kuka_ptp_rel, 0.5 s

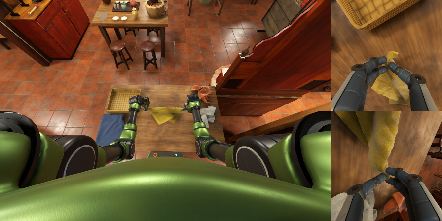R joints -4 5 78 -7 -94 -15, 534 -197 894, 47 9 -88, 82 33 47, 0, tips 0 -9 142, 12 6 145, -12 3 146. L joints -1 4 78 28 -51 135, 535 174 892, 0 0 -100, 82 -57 0, 1, tips 0 11 145, 12 -8 147, -12 -6 146. Torso joints 830. Base. Head 0 66. Camera 93 0 1813, 41 0 -91, 0 -100 0

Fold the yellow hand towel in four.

R: PTP_REL {A1 0.00, A2 10.84, A3 -19.68, A4 -1.46, A5 8.47, A6 1.78}
L: PTP_REL {A1 -0.28, A2 8.81, A3 -17.16, A4 5.81, A5 9.99, A6 -8.20}
L: GRIP(0.6)
